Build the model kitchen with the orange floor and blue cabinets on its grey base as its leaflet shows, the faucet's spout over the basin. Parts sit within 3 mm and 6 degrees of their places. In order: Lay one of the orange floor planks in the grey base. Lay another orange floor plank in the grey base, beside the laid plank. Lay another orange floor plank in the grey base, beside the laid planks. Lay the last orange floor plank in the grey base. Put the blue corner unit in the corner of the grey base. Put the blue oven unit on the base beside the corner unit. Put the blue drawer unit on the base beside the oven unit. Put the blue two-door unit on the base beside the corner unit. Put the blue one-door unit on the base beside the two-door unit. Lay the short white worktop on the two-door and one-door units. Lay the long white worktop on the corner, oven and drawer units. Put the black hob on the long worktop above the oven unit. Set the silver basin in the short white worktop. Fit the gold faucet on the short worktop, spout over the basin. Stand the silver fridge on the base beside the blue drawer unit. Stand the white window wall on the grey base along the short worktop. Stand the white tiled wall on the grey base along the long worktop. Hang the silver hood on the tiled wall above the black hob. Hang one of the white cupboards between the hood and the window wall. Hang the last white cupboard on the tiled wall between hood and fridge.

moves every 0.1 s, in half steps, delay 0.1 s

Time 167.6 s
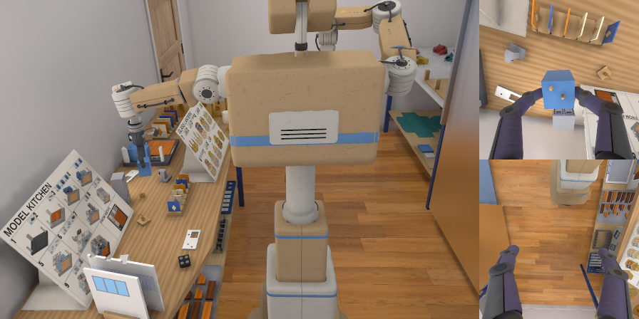C529 R575632623500600500400500509126t500426646i500574647e618555593 L384685605500600500516500401042t500529646i500471646e398601557

B532504500
B536505500
B538505500
B542506500
B543506500
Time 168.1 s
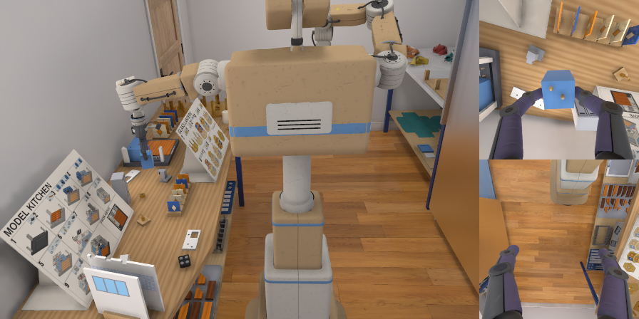C529 R575632640500600500400500509126t500426646i500574647e618555610 L383685622500600500516500401042t500529646i500471646e397601574

B545506500
B546506500
B546506500
B546506500
B547506500
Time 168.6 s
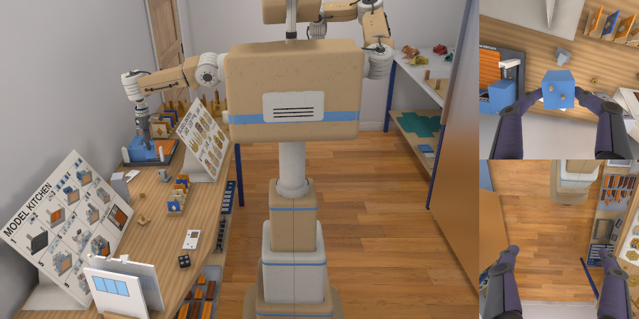C529 R574632664500600500400500509126t500426646i500574647e617555634 L382685646500600500516500401042t500529646i500471646e396600598

B546506500
B543506500
B542506500
B540505500
B535504500
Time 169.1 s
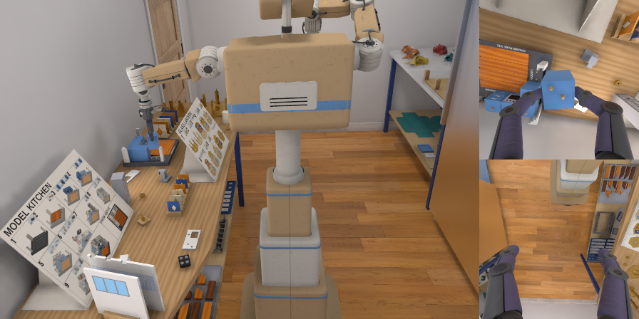C529 R573632687500600500400500509126t500426646i500574647e616555657 L381685669500600500516500401042t500529646i500471646e395600621

B531504500
B528504500
B524503500
B520503500
B515502500
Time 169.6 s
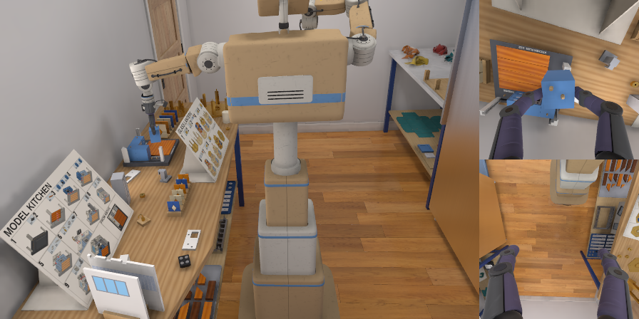C529 R572632703500600500400500509126t500426646i500574647e616555673 L380685685500600500516500401042t500529646i500471646e395600637

B509501500
B504501501
hold
hold
hold
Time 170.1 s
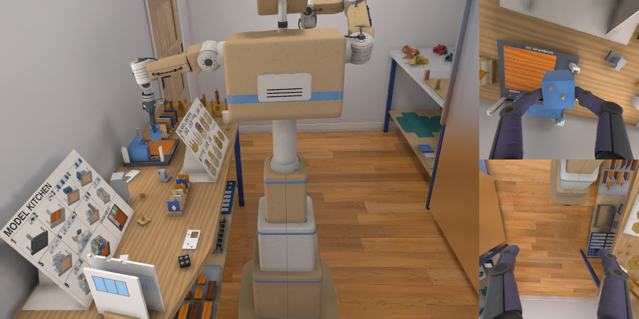C529 R572632708500600500400500509126t500426646i500574647e615555678 L380685690500600500516500401042t500529646i500471646e394600641

hold
L499522504500508500500
L494550511500516500500e516532534
L487580507500526500500e524540540
L480590497502532501500
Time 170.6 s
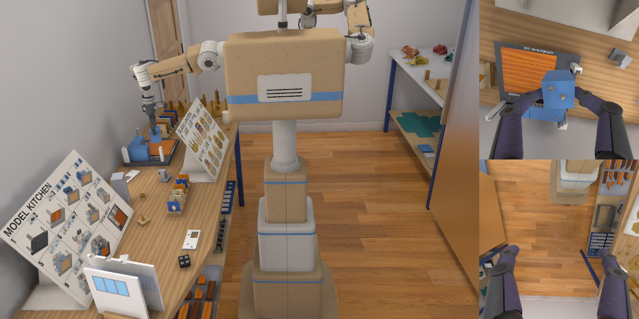C529 R572632708500600500400500509126t500426646i500574647e615555678 L379690691500600499511499401042t500529646i500471646e396604644

L485576483502526501500
L492552475500516503500
L498520480
hold
hold
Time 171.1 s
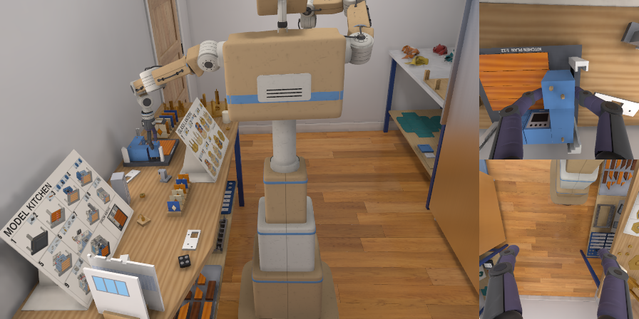C529 R571632708500600500400500509126t500426646i500574647e615555678 L375707688500600499493499400042t500529646i500471646e400611648

hold
hold
hold
hold
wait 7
L497500495501502498500
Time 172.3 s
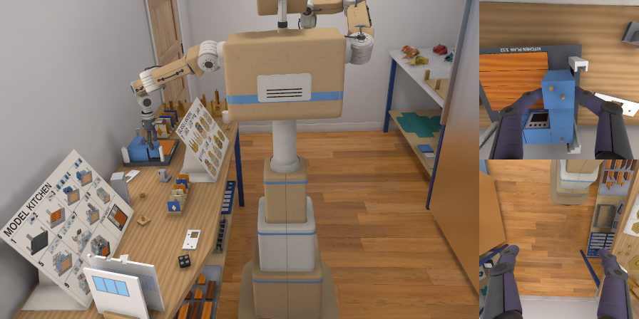C529 R571632708500600500400500509126t500426646i500574647e615555678 L375707688500600500493500400042t500529646i500471646e400611648

L491504492
L493508492
L499510494
L503510497
L504508498
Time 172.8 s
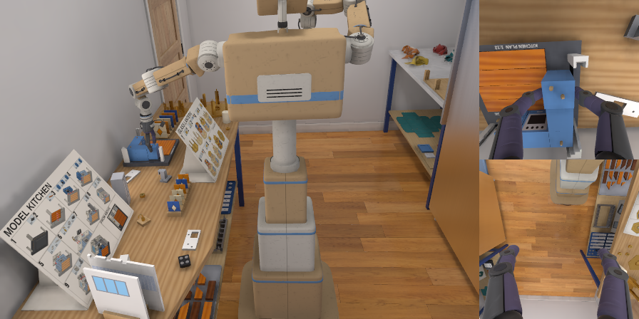C529 R571632708500600500400500509126t500426646i500574647e615555678 L373710688501600500492500400042t500529646i500471646e401613650

hold
L504498495
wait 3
Lt500489497i500518495
Lt500499500i500501500
Lt500502500i500498500
Lt500504500i500496500
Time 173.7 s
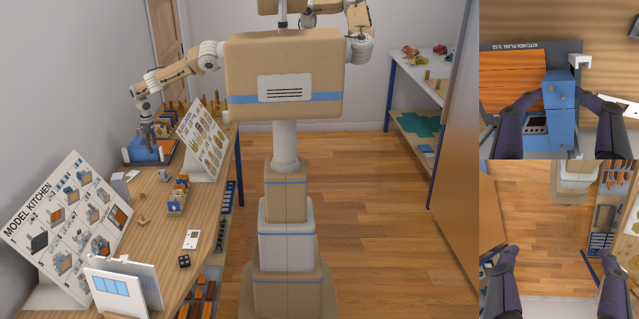C529 R572632708500600500400500509126t500426646i500574647e615555678 L373711688500600500492500400043t500530646i500470646e402614652

hold
Li500498500
Lt500502500
Li500499500
L505486494
L504470495
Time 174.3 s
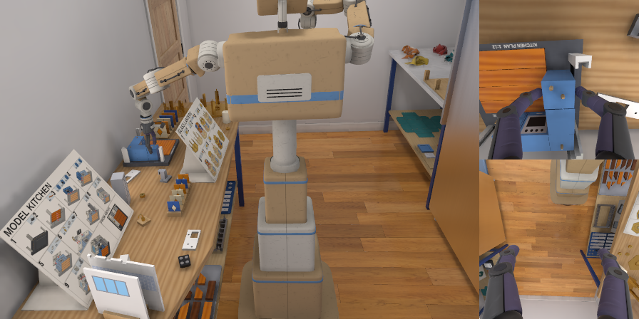C529 R571632708500600500400500509126t500426646i500574647e615555678 L373711688500600500492500400052t500534646i500466646e402614652

L504460495
L505460494
L507470495
hold
hold
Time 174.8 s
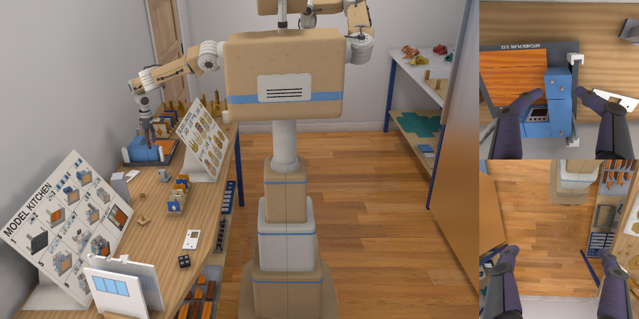C529 R572632708500600500400500509126t500426646i500574647e615555678 L373704688500600500492500400053t500535646i500466646e399610647

hold
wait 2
Lt500503501i500498501
Lt500512503i500488503
Lt500525504i500475503
Lt500529501i500468500
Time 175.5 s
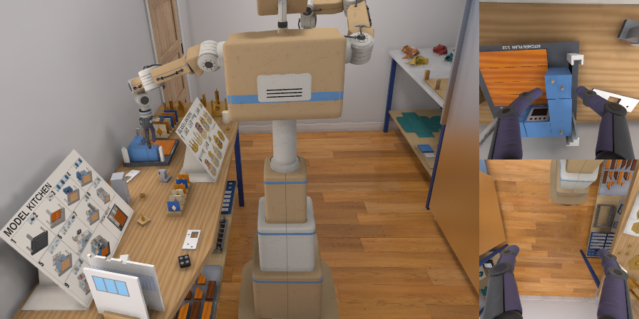C529 R572632708500600500400500509126t500426646i500574647e615555678 L373704688500600500492500400060t500539647i500462648e399609647

Lt500525498i500472497
Lt500515497
Lt500509497
Lt500505498
Lt500501499
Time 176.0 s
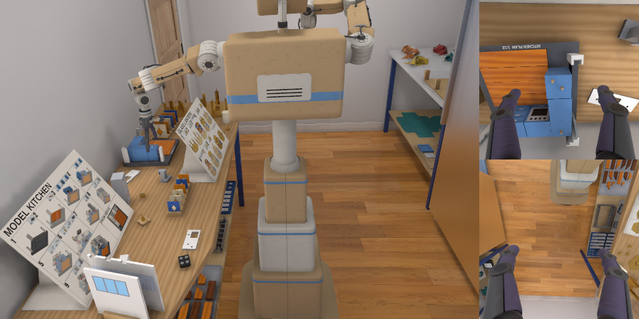C529 R572632708500600500400500509126t500426646i500574647e615555678 L373704688500600500492500400126t500573647i500427647e399609647

L509490489500504500500t500488500i500512500
L520480478502510501500t500487500
L537476460502524501500t500489500i500511500
L553476440502542501500t500492499i500510499
L565486429500550500500t500494500i500510500
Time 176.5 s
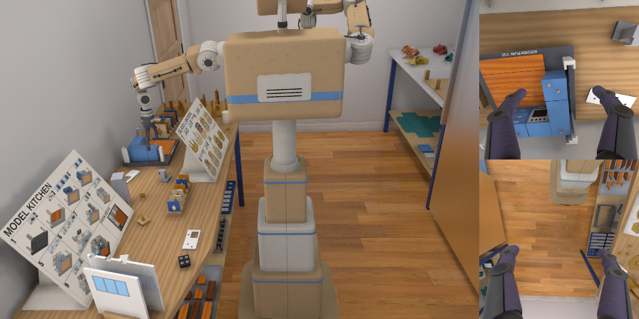C529 R571632708500600500400500509126t500426646i500574647e615555678 L377702684499600500483500401107t500562646i500438647e395604640

L569498424500552497500t500495500i500511500
L557506435500542497500t500494500i500512499
L540508450500528497500t500493500i500511496
L519504469500512497500t500492500i500512491
L508500483t500492500i500510489
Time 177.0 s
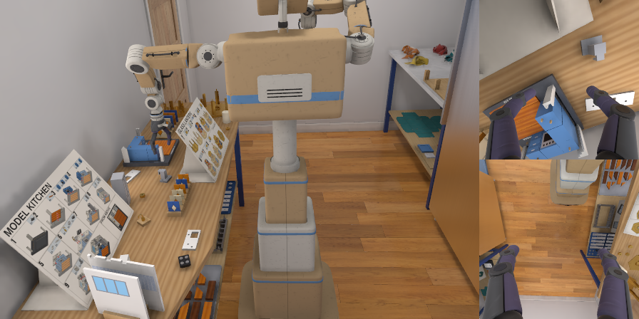C529 R572632708500600500400500509126t500426646i500574647e615555678 L390701670499600500449500414083t500553646i500453646e392586636

Lt500492496i500504493
Lt500492493i500503493
Lt500492490i500502496
Lt500495493
Lt500497495
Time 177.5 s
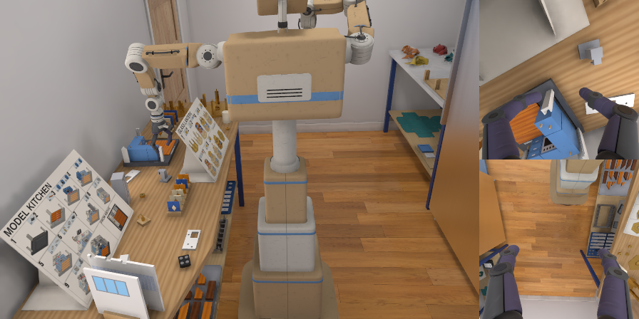C529 R571632708500600500400500509126t500426646i500574647e615555678 L392702667501600500447500415058t500540641i500466634e392585636

L498498499t500498497
Lt500498496
Lt500498502i500504499
Lt500501502i500499500
L503496497t500499500i500501500
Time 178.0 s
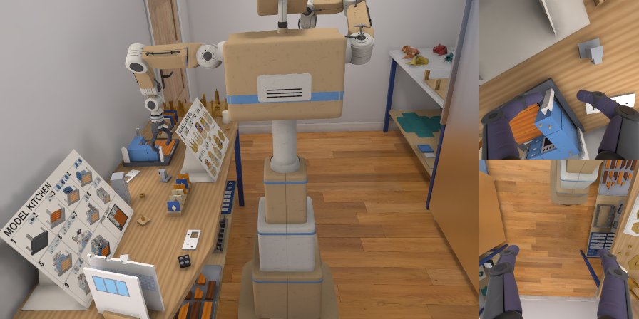C529 R571632708500600500400500509126t500426646i500574647e615555678 L391702667501600500447501415050t500534633i500468632e392585636

Lt500499497i500498501
Lt500499497 B495499500
Li500499500 B486498500
L502496491502502501500 B475497500
L502494488 B463496500
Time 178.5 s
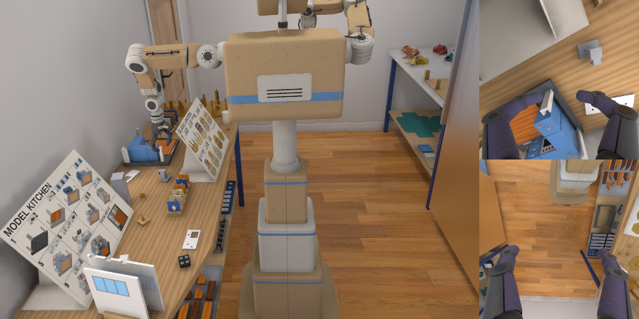C529 R572633706500600499400500509126t500426646i500574647e615555675 L392703666501600500447500415050t500534632i500467633e392585634

B454495500
B446494500
B440493499
B434492499
B433492500
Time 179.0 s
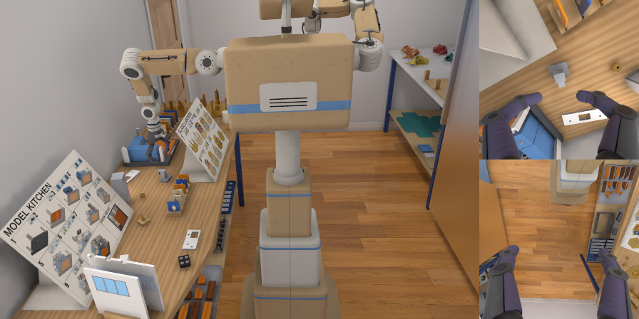C529 R572632680500600500400500509126t500426646i500574647e616555650 L392703640500600500446500416050t500534632i500467632e393584609

B429491500
B431491500
B432492500
B437493500
B442493500
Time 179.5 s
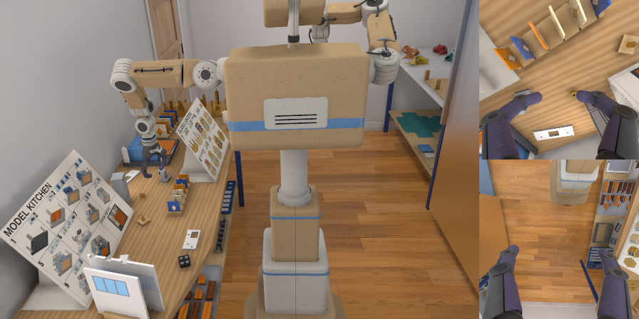C529 R574632644500600500400500509126t500426646i500574647e617555615 L394702604500600501446501416050t500534632i500467632e394585574

B451494500
B460495500
B469496500
B479497500
hold
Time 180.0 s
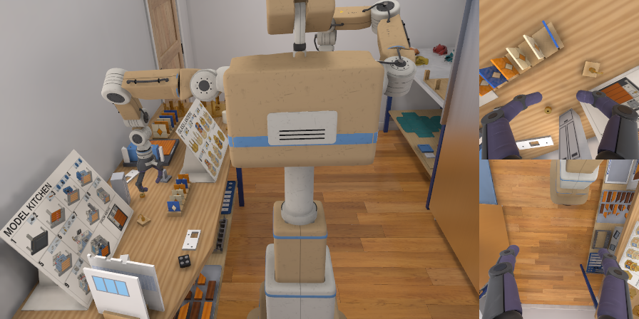C529 R574632620500600500400500509126t500426646i500574647e617555591 L394702580500600501446501416050t500534632i500467632e394585549

hold
hold
hold
hold
hold
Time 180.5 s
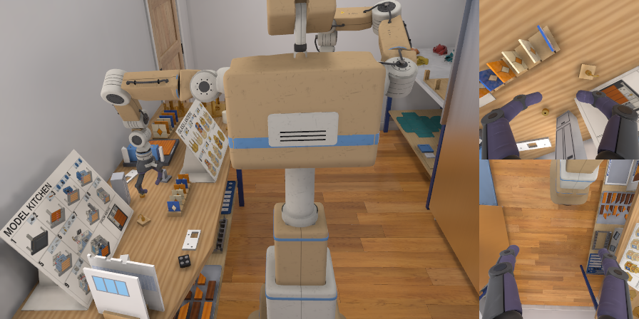C529 R574633619500600499400500509126t500426646i500574647e617555588 L394703579500600500446500416050t500534632i500467632e395585547

hold
hold
hold
hold
hold
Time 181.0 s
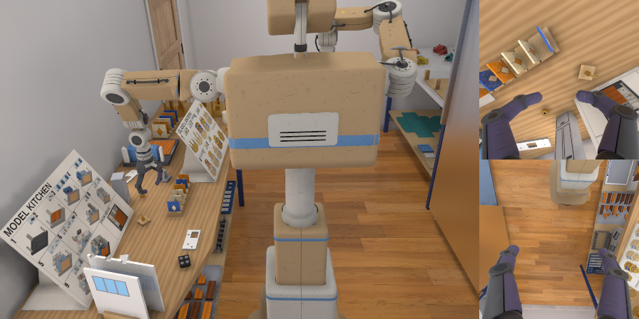C529 R575632618500600500400500509126t500426646i500574647e618555588 L394702578500600500446501416050t500534632i500467632e395585547

L521498474500508500500
L543504450500520500500
L563514428500538500500
L577524411500554500500
L585532401500566500500
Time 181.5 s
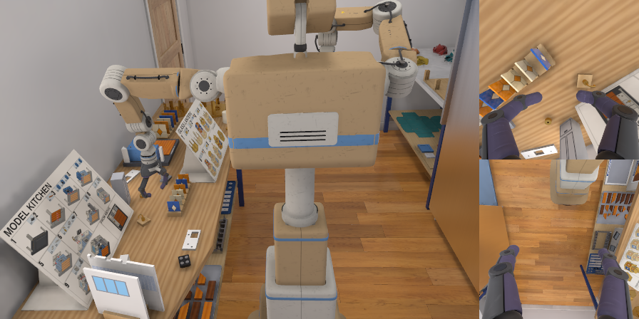C529 R575632618500600500400500509126t500426646i500574647e618555588 L402704570500600500434500425050t500534632i500467632e395583548

L585536401500572500500
L582540402500574500500
L582542402501574498500
L579544405501568498500
L577544411502558501500
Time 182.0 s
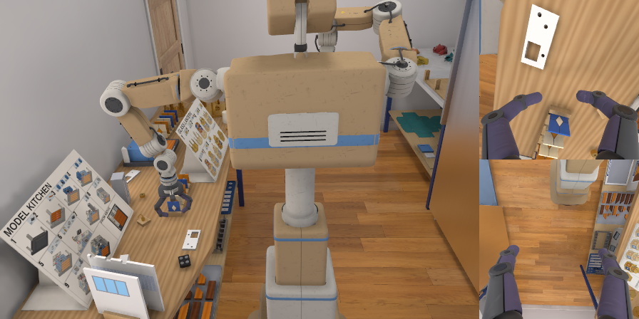C529 R575632618500600500400500509126t500426646i500574647e618555588 L423715545500600500402500478050t500534632i500467632e394594541

L557536433502540501500
L538526453500524500500
L520514475500512500500
hold
hold
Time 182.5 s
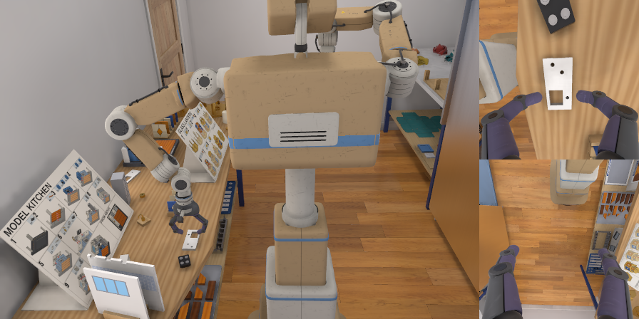C529 R575632618500600500400500509126t500426646i500574647e617555588 L436723530500600500401500511050t500534632i500467632e398609530

hold
hold
hold
hold
L503516500
L503534500
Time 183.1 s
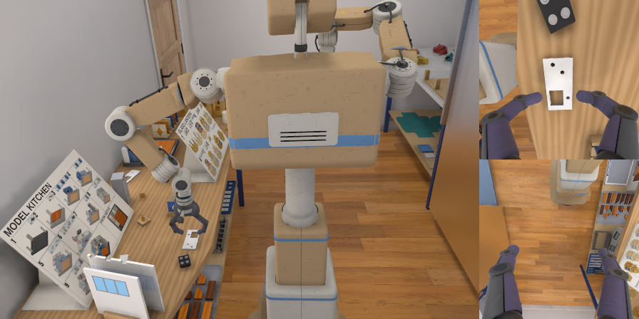C529 R575632618500600500400500509126t500426646i500574647e617555588 L436723530500600500401500511050t500534632i500467632e398609530

L503538500
L501526498
L501512498
hold
hold
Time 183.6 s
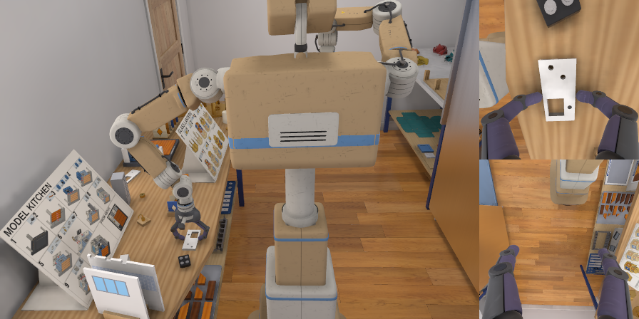C529 R575632618500600500400500509126t500426646i500574647e617555588 L436731530500600500401500511050t500534632i500467632e400615528

Lt500495498i500505498
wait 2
Lt500501501i500501500
Lt500499501i500504499
Lt500499500i500505498
Lt500497498
Li500504499
Lt500495498i500506499
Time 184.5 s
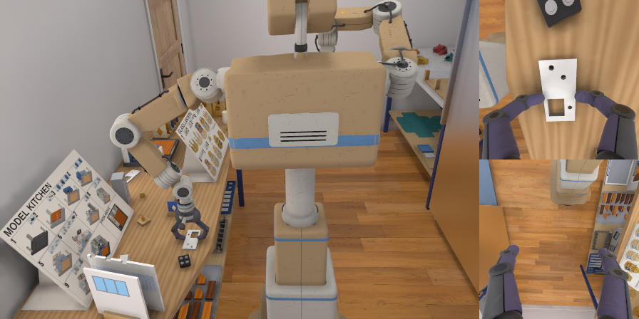C529 R575632618500600500400500509126t500426646i500574647e617555588 L436731530500600500401500511043t500531630i500471630e400615528

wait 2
L501486498
L498474499499498502500
L483464512499488502500
L467458528502476501500t500495499i500508498
L446450544500458500500
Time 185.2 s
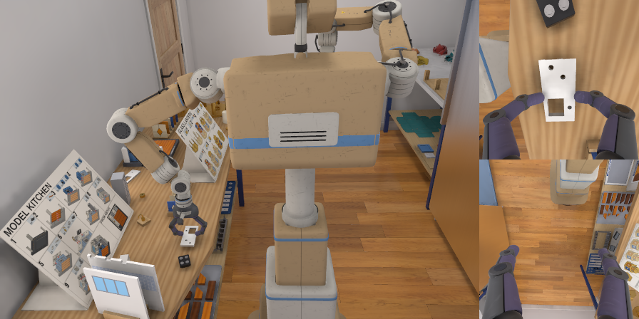C529 R575632618500600500400500509126t500426646i500574647e617555588 L434726532500600500400500505043t500530630i500471631e398611530

L429442556500440500500t500494498i500510497
L420440561500428500500t500493497i500511496
L424442559500426500500
L421442560500422500500t500492497i500513495
L422444558500424500500
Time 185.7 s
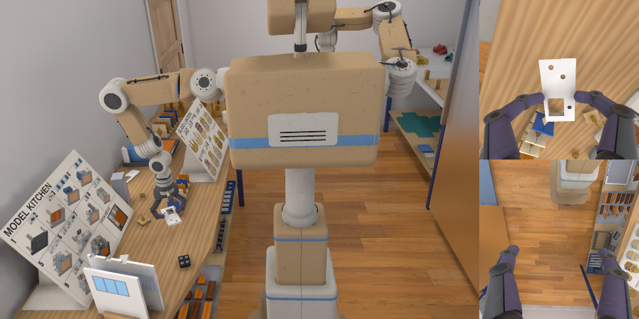C529 R574632619500600500400500509126t500426646i500574647e618555588 L415712547500600500413500450043t500530630i500471631e394590543

L422446558500430500500t500491496i500515494
L425448558500438500500
L442460543500458500500t500490496i500516494
L460472527500476500500
L480484512
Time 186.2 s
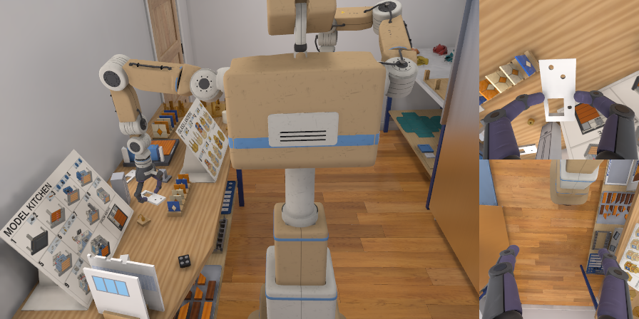C529 R575632619500600500400500509126t500426646i500574647e618555588 L397700561500600499449499414043t500530630i500471631e396574551

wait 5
L503498497
hold
L503498497
hold
hold
L503496497
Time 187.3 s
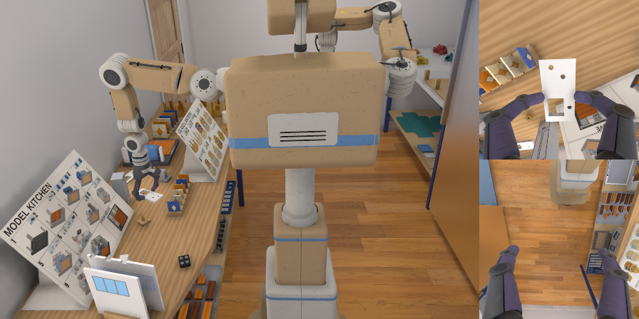C529 R575632618500600500400500509126t500426646i500574647e618555588 L395699562500600499451499413043t500530630i500471631e396573551

B502500500
B506501500
B510502500
B515504500
B519505500
Lt500489496i500517493 B523505500
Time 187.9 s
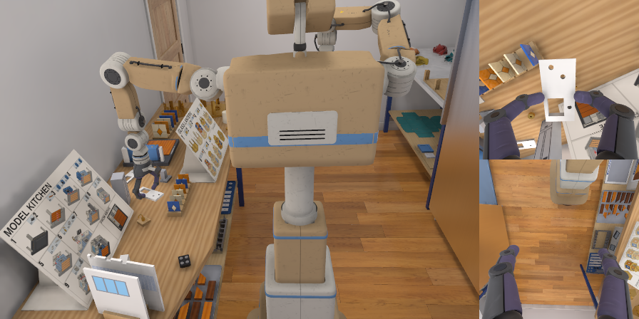C529 R574632622500600500400500509126t500426646i500574647e617555592 L395699566500600500451500413043t500530630i500471631e396573555

B527506500
B531507500
B534507500
B538508500
B540509500
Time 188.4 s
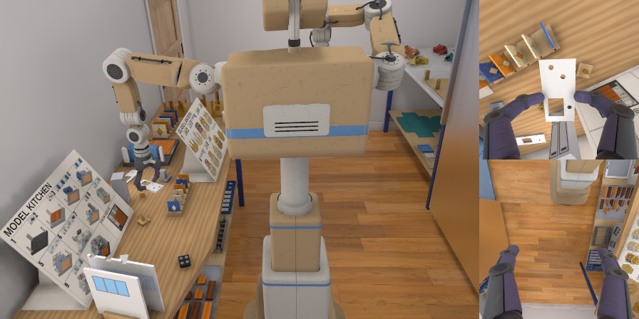C529 R572632635500600500400500509126t500426646i500574647e615555607 L393699579500600499451500413043t500530631i500471631e394573570

B542509500
B545509500
B546510500
B547511500
B549511500
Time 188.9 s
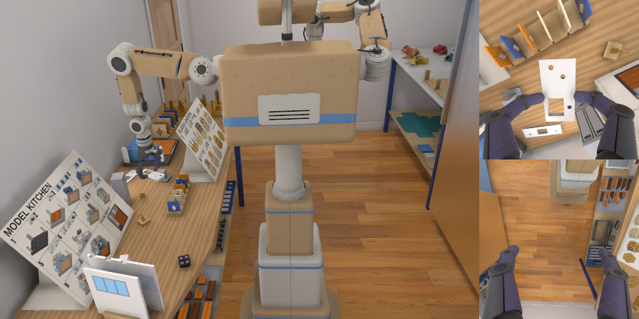C529 R569632660500600500400500509126t500426646i500574647e612555630 L390699603500600499451499413043t500530631i500471631e391573593

B549510500
B549510500
B549511500
B548511500
B547510500
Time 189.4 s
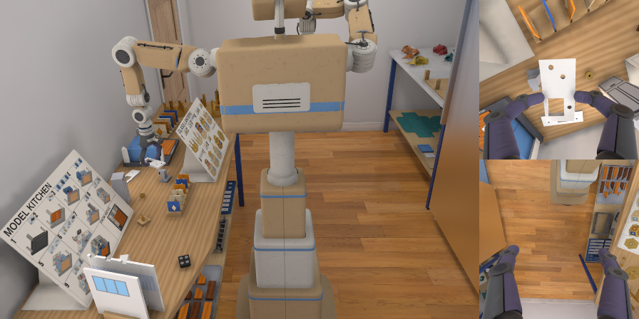C529 R566632686500600500400500509126t500426646i500574647e609555655 L386699629500600499451499413043t500530631i500471631e388573619

B545510500
B543510500
B540509500
B538508500
B535507500
